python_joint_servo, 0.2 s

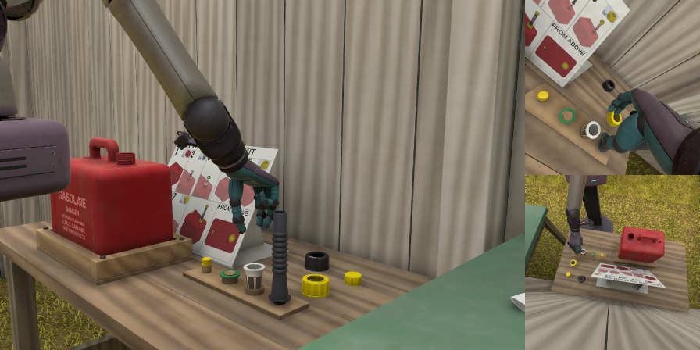R joints -25 59 -33 110 -32 -25 53, 562 -25 147, 1 -7 -100, 100 -8 1, 44, tips 15 19 124, 23 77 125, 6 78 125, -10 40 65, -21 39 59. Torso joints 715. Base. Camera -177 -590 390, 80 58 -16, 59 -81 0
arm.servo_j([-0.443, 1.031, -0.584, 1.918, -0.556, -0.435, 0.930])
arm.gripper.move(0.044)
arm.move_thumb(0.015, 0.019, 0.124)
arm.move_index(0.023, 0.077, 0.125)
arm.move_middle(0.006, 0.078, 0.125)
arm.move_ring(-0.010, 0.040, 0.065)
arm.move_little(-0.021, 0.039, 0.059)
torso.move(0.715)
base.move(0.000, 0.000, 0.000)

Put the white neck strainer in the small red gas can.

arm.servo_j([-0.479, 1.187, -0.605, 1.863, -0.435, -0.496, 0.926])
arm.gripper.move(0.053)
arm.move_thumb(0.015, 0.013, 0.124)
arm.move_index(0.024, 0.081, 0.125)
arm.move_middle(0.007, 0.080, 0.125)
arm.move_ring(-0.010, 0.040, 0.066)
arm.move_little(-0.021, 0.039, 0.060)
